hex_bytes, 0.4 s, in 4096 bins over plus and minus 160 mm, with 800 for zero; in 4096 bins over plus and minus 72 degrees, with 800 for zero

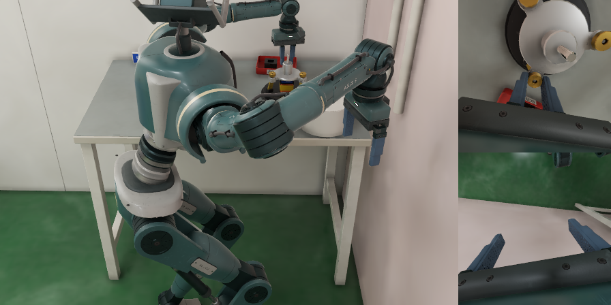R 274 661 970, 0 100 0, -29 0 96, 110. L 195 854 1807, -1 100 1, -98 0 -18, 23. Base. Camera 977, -1 57 82, 100 2 0

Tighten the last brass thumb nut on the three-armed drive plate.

8008008008008008000007F980380180B809D50DEA800800800
